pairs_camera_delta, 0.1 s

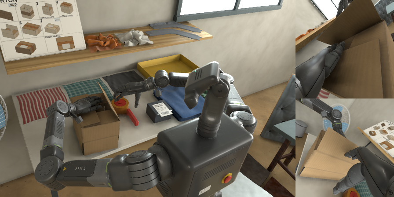R -112 19 1271, -47 73 50, -88 -33 -35, 96, tips 15 -12 123, 21 101 126, 4 106 125, -12 107 122, -28 104 102. L -298 90 1269, 12 56 82, -54 73 -42, 30, tips 55 -104 75, 27 -144 97, 4 -153 102, -18 -145 98, -40 -123 86. Base. Camera 1805, 10 -80 -60

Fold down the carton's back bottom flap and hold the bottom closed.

R: position x=+1 y=-1 z=+1 rotation rx=+0.0 ry=+0.1 rz=-0.1 grip=-1 index index_x=+0 index_y=+4 index_z=-2 middle middle_x=+0 middle_y=+0 middle_z=+0 ring ring_x=+0 ring_y=+0 ring_z=+0 little little_x=-1 little_y=+0 little_z=+0 | L: position x=+2 y=+0 z=+1 rotation rx=-0.3 ry=+0.1 rz=+0.1 grip=+1 thumb thumb_x=+0 thumb_y=+0 thumb_z=+1 index index_x=+1 index_y=+0 index_z=+0 middle middle_x=+0 middle_y=+0 middle_z=+0 ring ring_x=+0 ring_y=+1 ring_z=+0 little little_x=+0 little_y=+0 little_z=-1 | base forward=+0 left=+0 turn_left=+0.0
